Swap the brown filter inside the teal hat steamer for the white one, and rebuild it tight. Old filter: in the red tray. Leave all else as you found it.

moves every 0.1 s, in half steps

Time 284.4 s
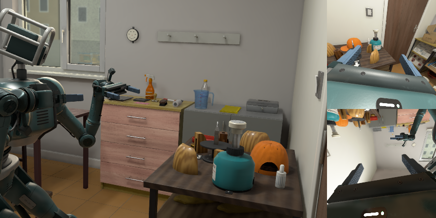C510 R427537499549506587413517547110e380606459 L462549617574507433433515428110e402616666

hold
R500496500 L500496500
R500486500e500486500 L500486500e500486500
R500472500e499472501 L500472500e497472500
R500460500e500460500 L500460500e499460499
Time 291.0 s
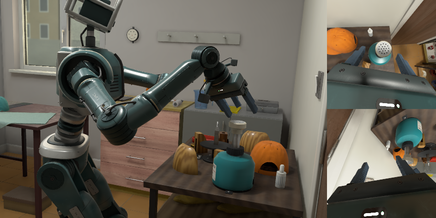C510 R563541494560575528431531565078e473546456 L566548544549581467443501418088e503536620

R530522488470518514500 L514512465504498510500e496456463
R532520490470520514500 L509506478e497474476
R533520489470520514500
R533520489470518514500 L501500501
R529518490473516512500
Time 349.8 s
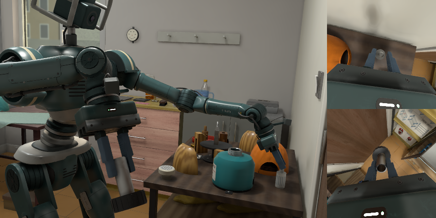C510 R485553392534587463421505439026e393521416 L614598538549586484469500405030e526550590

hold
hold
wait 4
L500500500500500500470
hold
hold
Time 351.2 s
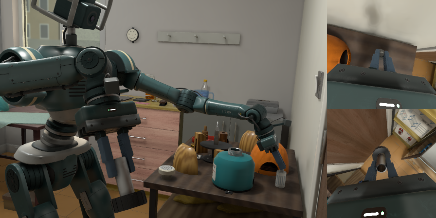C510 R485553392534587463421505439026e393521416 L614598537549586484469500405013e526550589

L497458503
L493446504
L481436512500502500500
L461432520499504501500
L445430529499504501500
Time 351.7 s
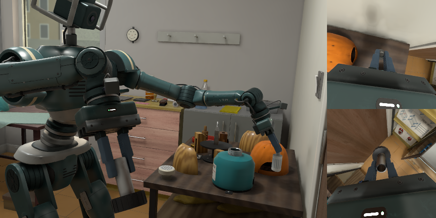C510 R485554392534587463421505439026e394521416 L609583540549586483468500405013e527546598

L435430533500504500500
L429430535501506501500
L425436540500506503500
L423448541500506503500
L423460538500506500500
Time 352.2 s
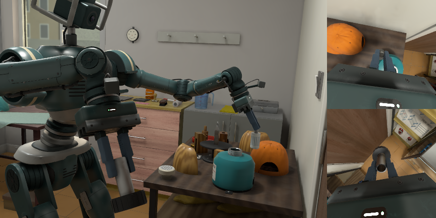C510 R485553392534587463421505439026e394521416 L590566549548586481463500407013e523542618

L431472534
L441482530500504503500
L451488526500504503500
L458490522
L468492516500502500500
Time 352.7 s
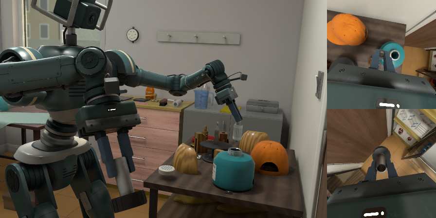C510 R485553392534587463421505439026e394521416 L575560557548586480460500408013e517538631

hold
hold
hold
L500500500
hold
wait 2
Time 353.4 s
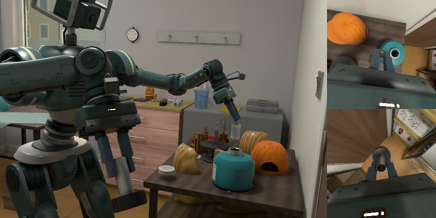C510 R485553392534587463421505439026e393521416 L573560558547586479460500408013e516538632

L496500481
L493500463
L492500450
L491502446
L491502446
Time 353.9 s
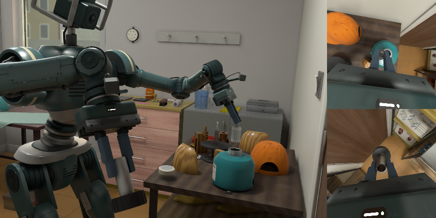C510 R485553392534587463421505439026e394521416 L572560548547586479460500408013e520541624

L492502450
L493506460
L493510471
L498518486
L499524496
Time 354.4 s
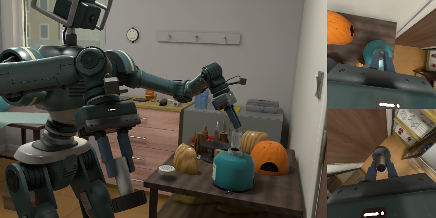C510 R485553392534587463421505439026e394521416 L570563539547586479460500408013e523543616

L500526500
L500526500
L500532500
L500542500
L500548500
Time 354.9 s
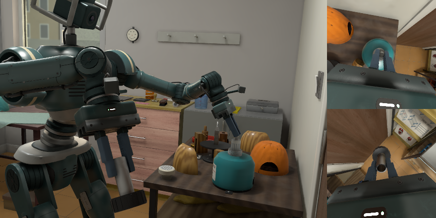C510 R485553392534587463421505439026e393521416 L570570539548585479460500408013e522546618

L500552500
L500550500
L500544500
L500536500
L500528497
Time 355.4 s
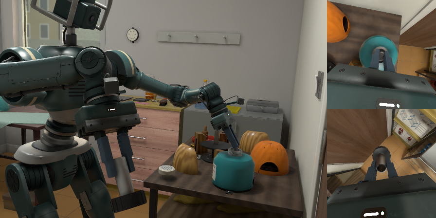C510 R485553392534587463421505439026e393521416 L570581539548585479460500408013e520549619

L499520499
hold
hold
hold
L503502500500500500500
hold
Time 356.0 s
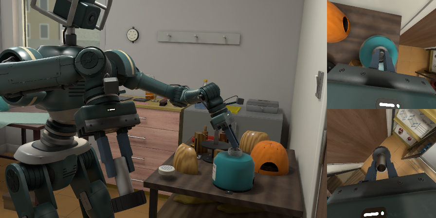C510 R485553392534587463421505439026e393521416 L570581539548585479460500408013e520549619

hold
hold
L500500500500500500500
hold
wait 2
L500500500500500500521
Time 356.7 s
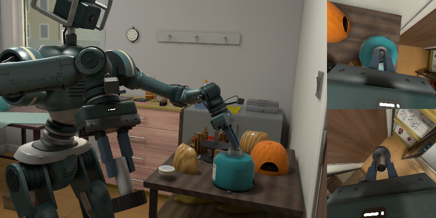C510 R485553392534587463421505439026e394521416 L570581539548585479460500408013e520549619

hold
hold
hold
hold
hold
L500498500
